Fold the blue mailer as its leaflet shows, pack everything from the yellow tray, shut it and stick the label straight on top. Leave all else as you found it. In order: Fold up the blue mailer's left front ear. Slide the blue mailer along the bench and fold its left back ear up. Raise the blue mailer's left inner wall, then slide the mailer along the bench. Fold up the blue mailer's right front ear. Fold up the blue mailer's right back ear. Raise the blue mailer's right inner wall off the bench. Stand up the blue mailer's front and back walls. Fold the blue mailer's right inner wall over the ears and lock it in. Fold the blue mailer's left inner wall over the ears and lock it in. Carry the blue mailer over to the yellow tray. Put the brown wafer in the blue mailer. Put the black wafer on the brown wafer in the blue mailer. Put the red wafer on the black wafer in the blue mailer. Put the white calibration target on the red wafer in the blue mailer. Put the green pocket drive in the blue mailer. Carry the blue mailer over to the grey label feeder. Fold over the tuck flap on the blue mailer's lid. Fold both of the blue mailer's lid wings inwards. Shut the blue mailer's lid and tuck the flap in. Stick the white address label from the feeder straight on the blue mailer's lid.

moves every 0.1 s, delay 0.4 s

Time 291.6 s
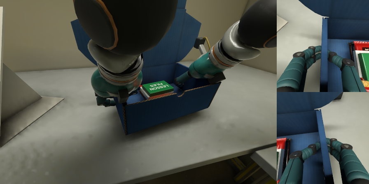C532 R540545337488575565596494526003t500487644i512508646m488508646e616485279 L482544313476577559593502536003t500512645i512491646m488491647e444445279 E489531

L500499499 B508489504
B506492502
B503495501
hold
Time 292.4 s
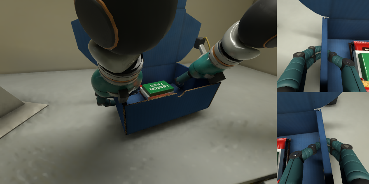C532 R540545337488575565596494526003t500487644i512508646m488508646e617485280 L483544313476577559593502536003t500512645i512491646m488491647e445445280 E489531

hold
hold
R497500501500502500500 L495500505500502500500
R493502502500504500500 L490501511500504500500
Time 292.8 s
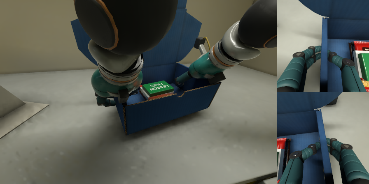C531 R540545337488575565596493526003t500487644i512508646m488508646e617485281 L483544314476577559593502536003t500512645i512491646m488491647e445445280 E489531

R489504503500506500500 L485504516500506500500
R488506504500508499500 L483506518500508500500
R488509503500507499500 L484508518500507500500
R490511502500506499500 L487510515500506499500
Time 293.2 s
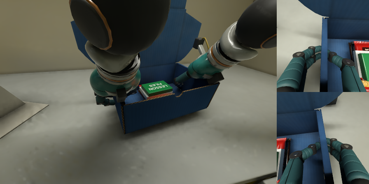C531 R539545338489575565597494524003t500487644i512508646m488508646e617486281 L481545315477577560594502534003t500512645i512491646m488491647e444445280 E489531

R494511501500504500500 L492510510500504499500
R497509500 L497509504500502500500
R499507499500501500500 L500507501
R500505499 L500504500
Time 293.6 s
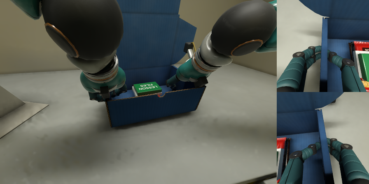C531 R534548339496575566599493514003t500487644i512508646m488508646e610492286 L475548323483577562597502524003t500512645i512491646m488491647e437446280 E489531

hold
hold
R500501499 L500500500
hold
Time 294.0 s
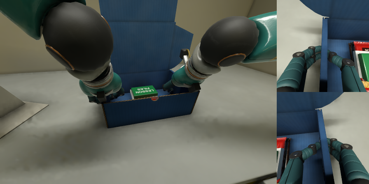C531 R533552340498575566599492511003t500487644i512508646m488508646e606496287 L473552325485577562598502521003t500512645i512491646m488491647e434449280 E489531

R500501500499500500500t500513494i500490496m500485493 L501500500t500483492i500513494m500515494
R500498502495498499500t500505498i500497499m500495498 L502499501t500494497i500505498m500505498
R501494503491496499500t500499500i500501500m500501500 L503498501t500501500i500499500m500499500
R501493503493496500500t500498500i500502500m500502500 L503497501t500502500i500498500m500498500
R500493502497498501500t500497500i500503500m500503500 L501496500t500503500i500497500m500497500
R500492500498498502500t500496500i500503499m500503499 L500493499t500504499i500497499m500497499
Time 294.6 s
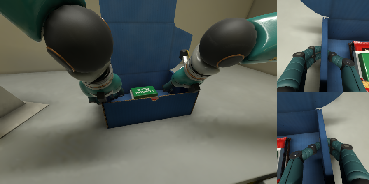C531 R533553340499576566599492511004t500487644i512508646m488508646e606496287 L473552325485577562598502521003t500512645i512491646m488491647e435450280 E489531

R501488500497498503500t500487501i500516499m500516499 L500489499t500510500i500490500m500488499
R501480500495497503500t500489501i500514500m500514500 L500482498t500508500m500490499
R501472501491497502500t500493501 L501474496
R501462500486499500500 L502464492
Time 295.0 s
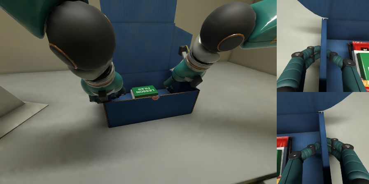C531 R533551340496581558598493517009t500485644i512511647m488511647e607492288 L474551325485577562598502521009t500514645i512487647m488488648e435449280 E489531

R502459498482501499500 L502458488
R502467498482510502500t500499500 L504458478
R504479498485520505500 L507463468
R505486498487525506500 L508470463
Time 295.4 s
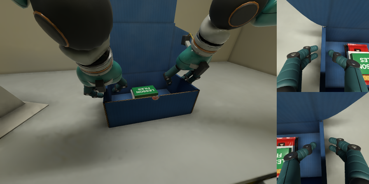C531 R533542340490586551598499521034t500474645i512525646m488525646e610485288 L474543324485577562598501521027t500523645i512478647m488478647e434442278 E489531

R506487499487527506500 L508476464
R505487499487526506500 L504487478
R505486499487526506500 L501496493
R505486499487526505500e498492502
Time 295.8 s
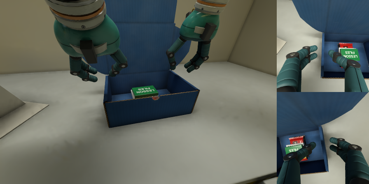C531 R535529339493595529600506506036t500473645i512526646m488526646e607477291 L476526315485577562598501521029t500523645i512477647m488477647e433427272 E489531

R506487499487527505500
R506487499487527505500
R506487499487526504500
R505486500486526504500
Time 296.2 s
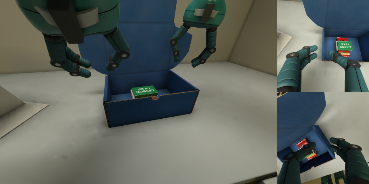C531 R537523338491599513593513465036t500472645i512526646m488526646e605475292 L478519305485577562598501522029t500523645i512477647m488477647e434421268 E489531

R505486501486526504500
R505486502486526503500
R505487502486525503500
R504487503485526503500
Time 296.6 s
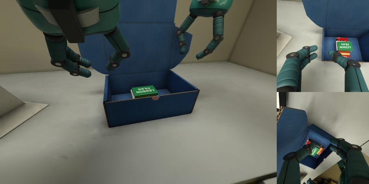C531 R539517337486599498569508428036t500472645i512526646m488526646e605472293 L478519305485577562598502522029t500523645i512477647m488477647e434421268 E489531

R504488503486524502500
R503492502492514501500
R501497501
R500500500500501500500
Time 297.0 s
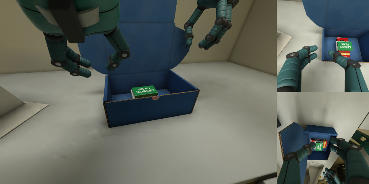C531 R541511337476596484536493407036t500472645i512526646m488526646e605471293 L478519305485577562598502522029t500523645i512477647m488477647e434421268 E489531

R500500500500500500500
R500500499499501500500
R502498494497511502500
R504495489494521504500
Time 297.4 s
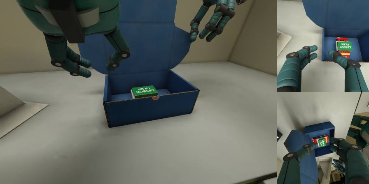C531 R542507338470593478514481403036t500472645i512526646m488526646e604470293 L478519305485577562598502522029t500523645i512477647m488477647e434421268 E489531

R505491492490525505500
R504488500485525505500
R503487505483524504500
R503487506482524504500
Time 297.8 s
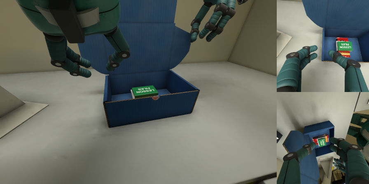C531 R542507337467592478508479402036t500472645i512526646m488526646e606470292 L478519305485577562598501522029t500523645i512477647m488477647e434421268 E489531

R504487505481524504500
R504488505481523505500
R503488505481522505500
R502488506480522505500
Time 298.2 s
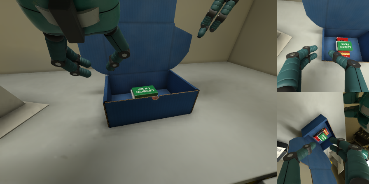C531 R544502336452585476474460412036t500472645i512526646m488526646e611470289 L478519305485577562598501522029t500523645i512477647m488477647e434421268 E489531

R501489507480521505500
R500490508479521505500
R498491509479520505500
R496493510479520506500
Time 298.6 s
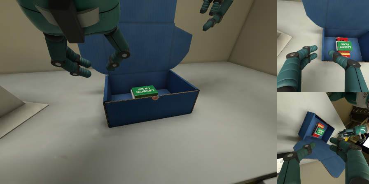C531 R545496338437573472451436441036t500472645i512526646m488526646e612469288 L478519305485577562598502522029t500523645i512477647m488477647e434421268 E489531

R494496511479520507500
R493499511478519507500
R492501510478518507500
R491503510477517508500
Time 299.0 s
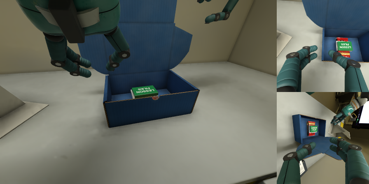C531 R544491341423559474444419481036t500472645i512526646m488526646e613470287 L478519305485577562598502522029t500523645i512477647m488477647e434421268 E489531

R490503509477517509500
R490504509477517510500
R491504509477515510500
R491504510476514511500
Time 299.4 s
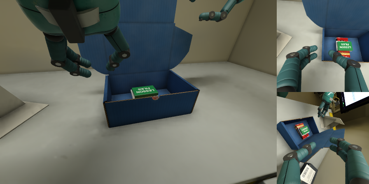C531 R541490346411542481454415525036t500472645i512526646m488526646e614473286 L478519305485577562598502522029t500523645i512477647m488477647e434421268 E489531

R490504509477514512500
R490504508479514511500
R495503505486509507500
hold
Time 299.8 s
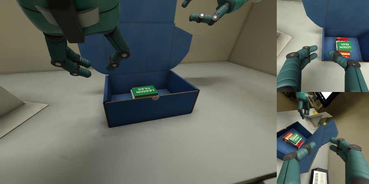C531 R537491350403524492476426562036t500472645i512526646m488526646e616478284 L478519305485577562598502522029t500523645i512477647m488477647e434421268 E489531

R500500500
hold
hold
L501500500
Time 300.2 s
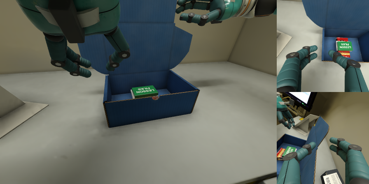C531 R533492354401509505500446584036t500472645i512526646m488526646e618483281 L478519305485577562598502522029t500523645i512477647m488477647e434421268 E489531

L503500501501500498500
L506500503502499495500e500500500
L509499504502499493500e500500500
L512499505502499492500e501499500
L515499506502498489500e501499500
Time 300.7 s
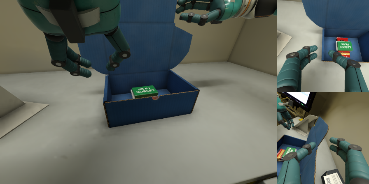C531 R533492354401508505500446584036t500472645i512526646m488526646e618483281 L478519305485577562598501522029t500523645i512477647m488477647e434421268 E489531

L518496507503498487500e501498499
L520497507502498485500e500500500
L522496507502498483500e500500500
L525495507501498481500e500500500
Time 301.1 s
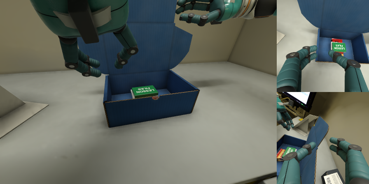C531 R533492354401509505500446584036t500472645i512526646m488526646e618483281 L483519307493576564597489523029t500523645i512477647m488477647e434422269 E489531

L527494506500498480500e500500500
L529494505499498479500e500501501
L530493503497499478500e501500500
L531493500495500477500e500500500
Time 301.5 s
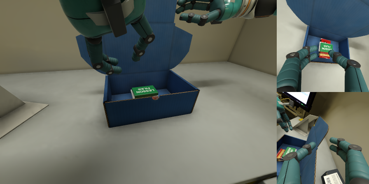C531 R533492354401509505500446584036t500472645i512526646m488526646e618483281 L493517310509574567590466526029t500523645i512477647m488477647e435421268 E489531

L530492498494500478500e500500500
L530492496492500478500e500501501
L529493493490501479500e500501501
L527494490487502481500e500502501
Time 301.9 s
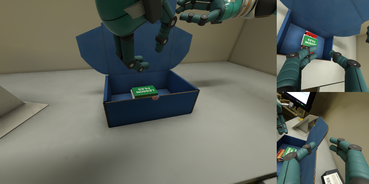C531 R533492354401509505500446584036t500472645i512526646m488526646e618483281 L506514312530569565574440529029t500523645i512477647m488477647e435421269 E489531

L525494488485502482500e500500500
L521497486484502484500e501502501
L518499484482502488500e501502501
L514500482481502491500e501500500
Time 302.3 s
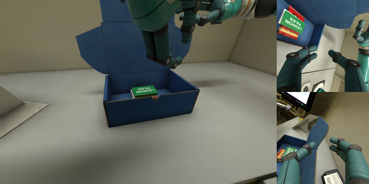C531 R533492354401509505500446584036t500472645i512526646m488526646e618483281 L520511309552564556552424538029t500523645i512477647m488477647e436421269 E489531

L510503482480502493500e501500500
L506506482479501496500e501499500
L501507484480500500500e501500500
L496511485480498503500
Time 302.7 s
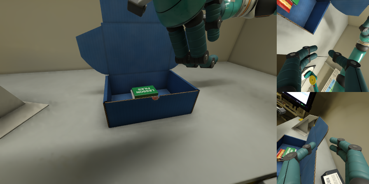C531 R533492354401508505500446584036t500472645i512526646m488526646e618483281 L530510302567563538537427557029t500523645i512477647m488477647e437421269 E489531

L492510487481497506500
L488512488482496509500e502499500
L485513492484494511500e501501501
L481514496486492512500e502501501
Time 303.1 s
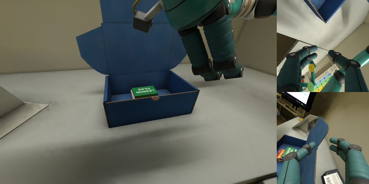C531 R533492354401509505500446584036t500472645i512526646m488526646e618483281 L531513294570569517535445576029t500523645i512477647m488477647e438421269 E489531

L479513498488491514500e503498499
L477512501490490515500e503500500
L476511504493488515500e503500500
L475511507494487515500e503500500
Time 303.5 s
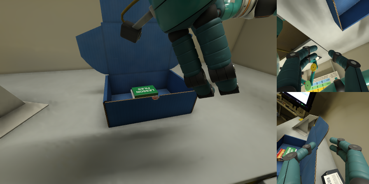C531 R533492354401509505500446584036t500472645i512526646m488526646e618483281 L525518289559581503534472590029t500523645i512477647m488477647e438421269 E489531

L475508510496487515500e503498499
L476506511498487514500e503498499
L477506511500487513500e502501501
L477503512501487513500e502498499
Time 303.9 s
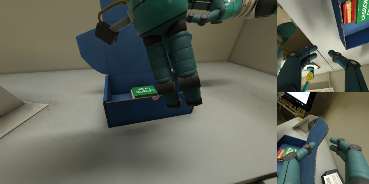C531 R533492354401509505500446584036t500472645i512526646m488526646e618483281 L514524290540592499523491597029t500523645i512477647m488477647e439421269 E489531

L478501513502488512500e502498499
L481500513503489510500e502500500
L483501512503489509500e502501501
L485499511504490508500e502498499
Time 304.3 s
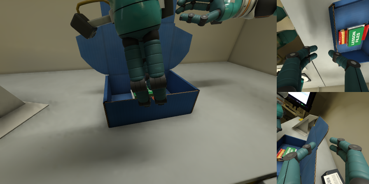C531 R533492354401509505500446584036t500472645i512526646m488526646e618483281 L503527295521598503504496600029t500523645i512477647m488477647e440421269 E489531

L488499509504492506500e502500500
L490498507503494505500e501500500
L492500505502496503500e501500500
L495500504502497502500e501500500
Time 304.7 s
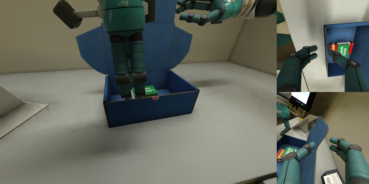C531 R533492354401509505500446584036t500472645i512526646m488526646e618483281 L495527301505599509488492599029t500523645i512477647m488477647e440421269 E489531

L498499503
L500500501500499501500
L500500500
hold
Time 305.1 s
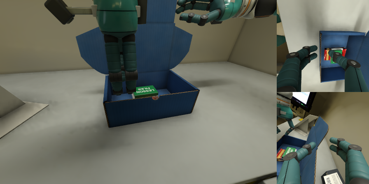C531 R533492354401509505500446584036t500472645i512526646m488526646e618483281 L490527304498599513481487597029t500523645i512477647m488477647e441421269 E489531

hold
hold
Re501489501
Re501481502
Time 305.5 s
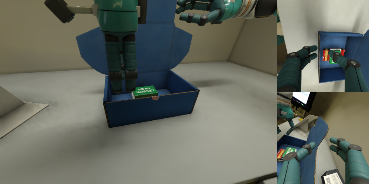C531 R533492354401509505500446584036t500472645i512526646m488526646e618483281 L490527304497599514479486597029t500523645i512477647m488477647e441421269 E489531

Re500480503
Re500482503
Re499483503
Re498483503
Re497482503
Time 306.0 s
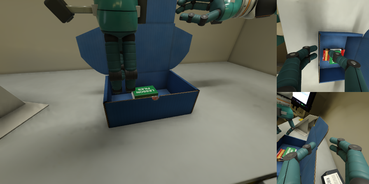C531 R533492354400508505500446584036t500472645i512526646m488526646e618479282 L490527304497599514479486597029t500523645i512477647m488477647e441421269 E489531

Re496484503
Re496484503
Re495484504
Re495484504
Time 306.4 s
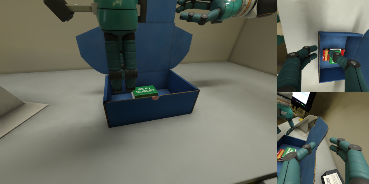C531 R533492354400508505500446584036t500472645i512526646m488526646e617471283 L490526304497599514479486597029t500523645i512477647m488477647e441421269 E489531

R500499500e494484503
Re493485504
Re492484504
Re492486505
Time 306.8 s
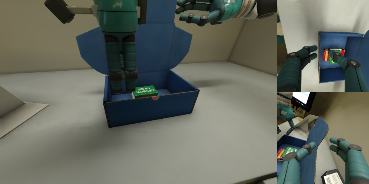C531 R533492354400508505500446584036t500472645i512526646m488526646e616464284 L490527304497599514479486597029t500523645i512477647m488477647e441421269 E489531

Re491485504
Re490486505
Re489485505
Re490488505
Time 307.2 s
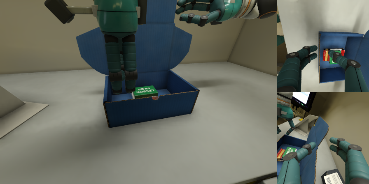C531 R533492354400508505500446584036t500472645i512526646m488526646e613457286 L490527304497599514479486597029t500523645i512477647m488477647e441421269 E489531

R500499501
hold
hold
hold
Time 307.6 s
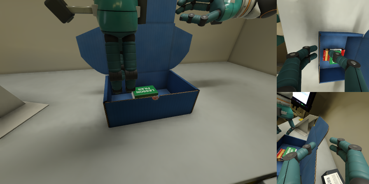C531 R533492354400508505500446584036t500472645i512526646m488526646e608451288 L490527304497599514479486597029t500523645i512477647m488477647e441421269 E489531

hold
L501512502
L501524504
L501529504500501499500
R500500500 L501526502
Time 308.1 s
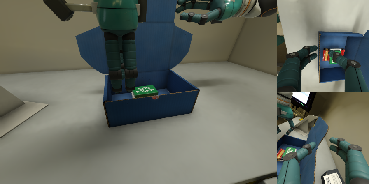C531 R533492354400508505500446584036t500472645i512526646m488526646e607449289 L490526304497599514479486597029t500523645i512477647m488477647e441421269 E489531

L500521500500500500500
L500515499
L500508500
L500503500
